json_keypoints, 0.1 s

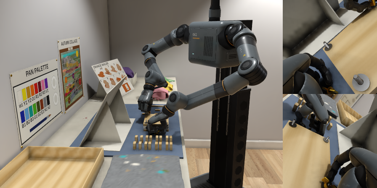R 442 -90 56, 1 0 -100, 84 55 0, 3, tips 17 32 107, 25 57 109, 6 45 66, -13 41 58. L 496 99 8, 1 0 -100, -77 64 0, 8, tips 17 -30 108, 25 -64 109, 6 -44 75, -13 -40 67. Base. Camera 1155 1179 557, -46 -85 -26, -88 48 -2
{"right": {"points": [441.1, -89.7, 176.1, 432.4, -96.4, 56.1, 451.3, -84.0, 56.2], "thumb": [16.9, 31.6, 107.2], "index": [24.8, 56.5, 109.1], "middle": [5.6, 44.8, 65.5], "ring": [-13.4, 41.4, 58.3]}, "left": {"points": [495.5, 99.3, 128.3, 485.6, 108.3, 8.2, 506.7, 90.6, 8.3], "thumb": [17.4, -29.6, 107.6], "index": [25.5, -63.5, 109.3], "middle": [5.6, -43.9, 74.7], "ring": [-13.1, -39.9, 66.6]}, "base": [0.0, 0.0, 0.000]}

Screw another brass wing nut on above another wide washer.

{"right": {"points": [443.3, -92.3, 198.0, 433.8, -100.4, 78.0, 455.0, -87.0, 78.0], "thumb": [16.8, 30.2, 107.0], "index": [24.7, 57.8, 108.6], "middle": [5.6, 44.8, 65.4], "ring": [-13.3, 41.5, 58.3]}, "left": {"points": [495.3, 100.9, 125.7, 486.7, 109.0, 5.7, 504.5, 94.0, 5.7], "thumb": [17.3, -31.4, 107.9], "index": [25.6, -58.5, 109.4], "middle": [5.6, -43.9, 75.1], "ring": [-13.1, -39.9, 67.0]}, "base": [-0.2, 0.0, 0.000]}
